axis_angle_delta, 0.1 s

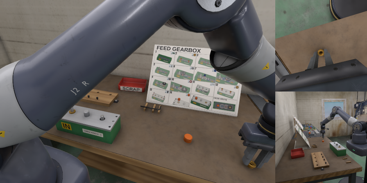R 330 -535 23, 0 0 -100, -1 100 0, 22. Base. Camera -19 -273 394, 85 24 -48, 28 -96 2

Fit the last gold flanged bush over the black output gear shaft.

position: 0.1 0.5 4.0; rotation: -0.87 -0.49 0.00 0.1; gripper: 0.1
base: 0.0 0.0 0.0
